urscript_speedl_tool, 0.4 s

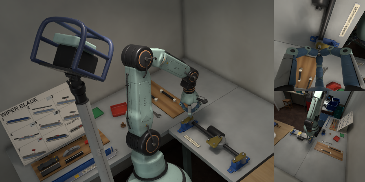R 134 1143 1303, 1 100 1, -94 1 -35, 8, tips 0 -12 131, 10 6 131, -11 6 131. Base. Camera 1227, -8 59 80, 99 13 0

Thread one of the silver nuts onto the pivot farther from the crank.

speedl(in_tool([0.004, 0.001, 0.049, -0.01, 0.01, 0.05]), a=5)
rq_move(255)
set_thumb([0.000, 0.000, 0.000])
set_index([0.000, 0.000, 0.000])
set_middle([0.000, 0.000, 0.000])
set_base([0.000, 0.000, 0.000])
